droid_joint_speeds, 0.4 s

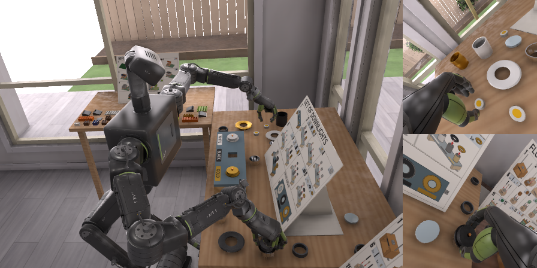R joints 80 58 -90 115 48 -65 64, 500 -222 866, 0 -1 -100, 100 4 0, 44, tips 15 16 124, 24 75 125, 6 76 125, -10 41 64, -21 40 58. L joints 85 98 -97 94 84 -41 9, 404 579 870, 0 0 -100, -99 -17 0, 35, tips 15 -22 125, 24 -72 125, 6 -72 125, -10 -40 66, -21 -39 60. Torso joints 370. Base. Camera 567 -977 1752, -27 81 -52, 96 27 -8

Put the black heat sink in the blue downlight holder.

[0.13, 0.00, 0.09, 0.05, 0.21, -0.13, -0.11, 0.70, 0.000, 0.000, 0.000, -0.001, -0.004, -0.001, 0.000, -0.005, -0.001, 0.000, 0.000, -0.004, -0.001, -0.001, -0.007, 0.00, 0.00, 0.00, 0.00, 0.00, 0.00, 0.00, 0.63, 0.000, 0.000, 0.000, 0.000, 0.000, 0.000, 0.000, 0.000, 0.000, 0.000, 0.000, 0.000, 0.000, 0.000, 0.000, 0.000, 0.000, 0.000, 0.000]
